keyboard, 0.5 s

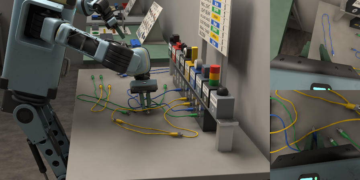R 49 625 1529, 13 82 -55, -98 0 -22, 13. L -71 453 2202, 56 83 6, 10 0 -99, 33. Base. Camera 649, 0 33 94, 100 0 0

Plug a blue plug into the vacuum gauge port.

R> d6 r96 w18 i1 q16 x13
